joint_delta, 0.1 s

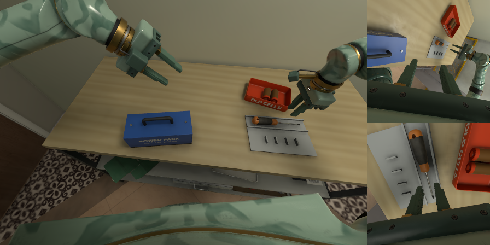R joints 94 79 -98 104 -121 93 -81, 428 -441 103, 1 1 -100, 98 -18 1, 24. L joints 95 37 -79 107 -91 67 48, 459 2 270, 0 -70 -71, -1 -71 70, 47. Torso joints 319. Base. Camera 142 -6 521, 54 -5 -84, -9 -100 0

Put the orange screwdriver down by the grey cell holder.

R542508520510489580464500 B500500500
